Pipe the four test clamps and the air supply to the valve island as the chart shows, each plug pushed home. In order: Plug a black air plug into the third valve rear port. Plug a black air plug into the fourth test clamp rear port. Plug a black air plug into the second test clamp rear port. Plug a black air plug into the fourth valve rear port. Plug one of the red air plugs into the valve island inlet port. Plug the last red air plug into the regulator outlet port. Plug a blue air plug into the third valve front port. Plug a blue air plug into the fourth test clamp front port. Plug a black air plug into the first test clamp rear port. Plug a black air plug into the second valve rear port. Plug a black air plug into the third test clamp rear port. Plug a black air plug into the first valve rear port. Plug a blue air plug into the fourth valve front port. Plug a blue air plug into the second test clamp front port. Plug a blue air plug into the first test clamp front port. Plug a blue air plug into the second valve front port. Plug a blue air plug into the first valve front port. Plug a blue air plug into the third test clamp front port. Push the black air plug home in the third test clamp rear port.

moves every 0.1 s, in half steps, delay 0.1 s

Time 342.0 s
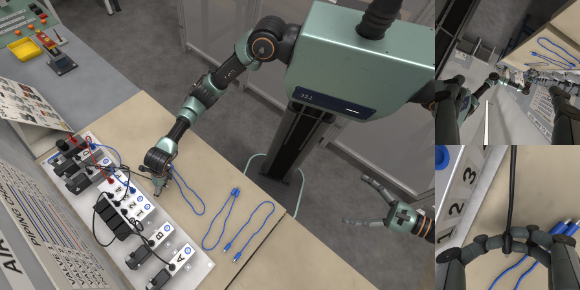C559 R448730336490599498521504598006t500487627i512511630m488511630e490668408 L615678306425534557455536418126t500575645i512426647m488426647e708656335

R488438490469518457500
R488440490470526453500
R487442488470532451500
R489446488472536450500
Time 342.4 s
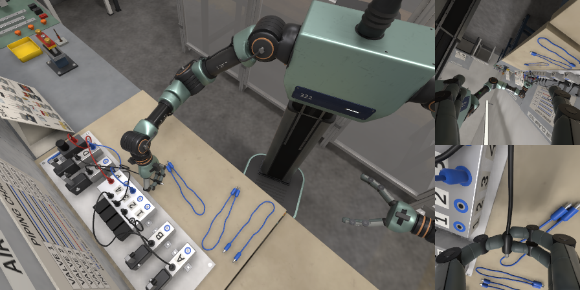C559 R446718333517596477536515592006t500487627i512511630m488511630e478656414 L615678306425535557455536418126t500575645i512426647m488426647e708656335

R490450490472538450500
R492456491472538450500
R493460493472538450500
R495464493474538450500
